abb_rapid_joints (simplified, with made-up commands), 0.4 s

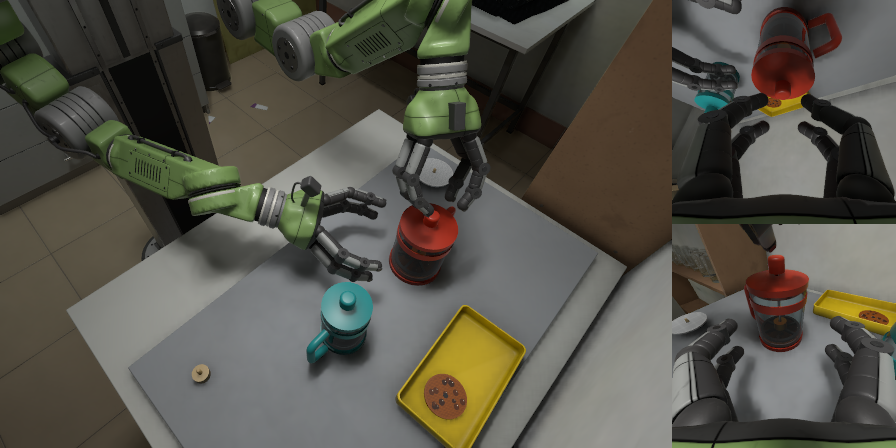R joints -14 -30 76 53 53 -40 56, 636 35 87, 77 58 -27, 60 -80 0, 104, tips 18 -60 147, 18 60 147, -18 60 147, -18 -60 147. L joints -4 28 48 56 61 -129 -65, 697 95 186, 44 -28 -85, 53 85 0, 36, tips 18 26 147, 18 -26 147, -18 -26 146, -18 26 147. Torso joints 694. Base. Camera 825 -265 600, -39 44 -81, 71 70 4
T_ROB_R: MoveAbsJ [-13.6,-29.8,75.9,53.3,53.2,-39.6,55.9], v10, fine, tool0;
T_ROB_R: g_MoveTo 103.6;
T_ROB_R: Set_thumb [18.4,-59.9,147.1];
T_ROB_R: Set_index [18.4,59.7,147.0];
T_ROB_R: Set_middle [-18.4,59.7,147.0];
T_ROB_R: Set_ring [-18.4,-59.7,147.0];
T_ROB_L: MoveAbsJ [-3.7,27.8,48.0,56.0,61.4,-129.0,-65.0], v10, fine, tool0;
T_ROB_L: g_MoveTo 35.6;
T_ROB_L: Set_thumb [18.5,26.0,146.6];
T_ROB_L: Set_index [18.4,-25.6,146.7];
T_ROB_L: Set_middle [-18.4,-25.6,146.4];
T_ROB_L: Set_ring [-18.4,25.8,146.8];
Set_torso [694.1];
Set_base [0.0,0.0,0.0];

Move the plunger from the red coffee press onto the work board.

T_ROB_R: MoveAbsJ [-15.8,-25.7,72.5,50.8,52.5,-34.6,54.1], v50, fine, tool0;
T_ROB_R: g_MoveTo 103.8;
T_ROB_R: Set_thumb [18.4,-60.0,147.0];
T_ROB_R: Set_index [18.4,60.0,147.0];
T_ROB_R: Set_middle [-18.4,60.0,147.0];
T_ROB_R: Set_ring [-18.4,-60.0,147.0];
T_ROB_L: MoveAbsJ [-3.9,28.0,47.7,56.0,60.9,-128.3,-65.3], v10, fine, tool0;
T_ROB_L: g_MoveTo 35.9;
T_ROB_L: Set_thumb [18.5,25.7,146.8];
T_ROB_L: Set_index [18.4,-25.9,146.8];
T_ROB_L: Set_middle [-18.4,-25.9,146.5];
T_ROB_L: Set_ring [-18.4,26.2,146.9];
Set_base [0.1,0.0,0.0];
